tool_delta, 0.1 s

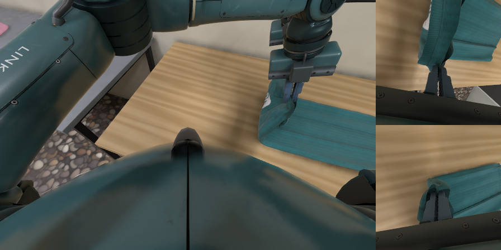R 331 276 448, 42 89 15, 87 -35 -35, 4. L 267 273 264, 33 94 -12, 89 -35 -30, 5. Base. Head 0 57. Camera 1277, 0 84 54, 100 0 0

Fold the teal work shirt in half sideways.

R500500500500500500496 L500501500500500500499 B497491500 E500499
